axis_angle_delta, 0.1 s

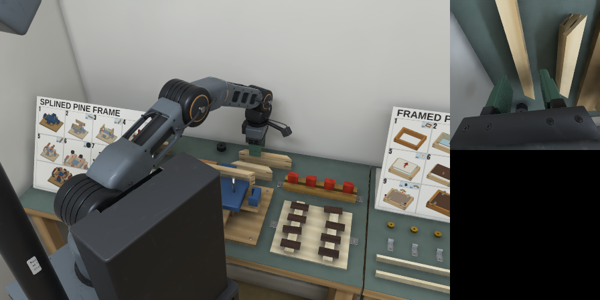R 98 -605 67, 0 0 -100, -39 92 0, 45. Base. Camera -544 239 882, 54 -58 -61, -75 -66 -4

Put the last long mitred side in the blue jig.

position: 0.1 0.0 -0.2; rotation: -0.40 -0.02 0.92 0.3
base: 0.0 0.0 0.0
